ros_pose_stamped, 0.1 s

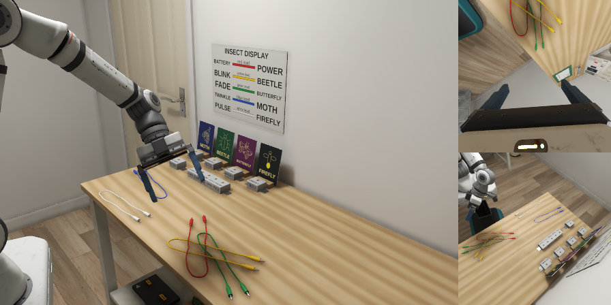R 481 11 1064, 15 -66 -73, 95 -11 30, 110. Base. Camera 281 -751 1465, 37 85 -37, 91 -41 -1
pose: {position: {x: 0.4808, y: 0.0106, z: 1.0644}, orientation: {x: 0.729, y: 0.578, z: -0.157, w: 0.331}}
gripper: {position: 0.1100}
base: {forward: 0.0000, left: 0.0000, turn_left: 0.000}

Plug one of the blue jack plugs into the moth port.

pose: {position: {x: 0.4867, y: 0.0731, z: 1.0615}, orientation: {x: 0.794, y: 0.539, z: -0.073, w: 0.272}}
